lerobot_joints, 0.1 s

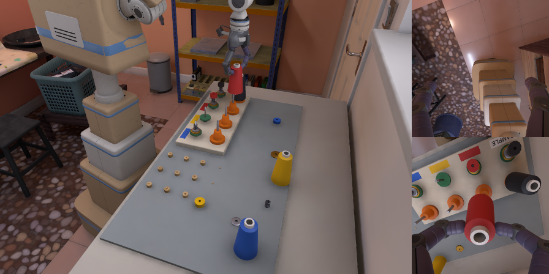R joints 18 144 -54 126 -40 28 112, 131 -566 1059, 0 0 -100, 99 -14 0, 35, tips 0 -26 130, 0 25 130. L joints 120 3 -121 73 -70 36 -111, 455 134 1057, 0 0 -100, 0 -100 0, 126, tips 0 75 146, 0 -74 147. Torso joints 547. Base. Camera -696 -1009 1480, 66 45 -60, 57 -82 0
{"right_j1.pos": 18.2, "right_j2.pos": 144.3, "right_j3.pos": -53.7, "right_j4.pos": 125.7, "right_j5.pos": -40.3, "right_j6.pos": 27.8, "right_j7.pos": 111.9, "right_grip.pos": 28, "right_thumb_x.pos": 0.0, "right_thumb_y.pos": -26.4, "right_thumb_z.pos": 130.4, "right_index_x.pos": 0.0, "right_index_y.pos": 24.9, "right_index_z.pos": 130.3, "left_j1.pos": 119.6, "left_j2.pos": 3.0, "left_j3.pos": -121.4, "left_j4.pos": 73.3, "left_j5.pos": -69.8, "left_j6.pos": 35.8, "left_j7.pos": -111.5, "left_grip.pos": 100, "left_thumb_x.pos": 0.0, "left_thumb_y.pos": 74.6, "left_thumb_z.pos": 146.0, "left_index_x.pos": 0.0, "left_index_y.pos": -74.1, "left_index_z.pos": 146.5, "t1.pos": 546.6, "forward.pos": 0.0, "left.pos": 0.0, "turn_left.pos": 0.0}

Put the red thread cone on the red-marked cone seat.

{"right_j1.pos": 20.5, "right_j2.pos": 141.0, "right_j3.pos": -50.0, "right_j4.pos": 127.2, "right_j5.pos": -45.1, "right_j6.pos": 26.0, "right_j7.pos": 114.5, "right_grip.pos": 16, "right_thumb_x.pos": 0.0, "right_thumb_y.pos": -21.2, "right_thumb_z.pos": 128.1, "right_index_x.pos": 0.0, "right_index_y.pos": 16.5, "right_index_z.pos": 127.4, "left_j1.pos": 119.7, "left_j2.pos": 3.0, "left_j3.pos": -121.3, "left_j4.pos": 73.3, "left_j5.pos": -69.9, "left_j6.pos": 35.7, "left_j7.pos": -111.4, "left_grip.pos": 100, "left_thumb_x.pos": 0.0, "left_thumb_y.pos": 74.6, "left_thumb_z.pos": 146.0, "left_index_x.pos": 0.0, "left_index_y.pos": -74.1, "left_index_z.pos": 146.5, "t1.pos": 546.3, "forward.pos": -0.1, "left.pos": 0.0, "turn_left.pos": 0.0}
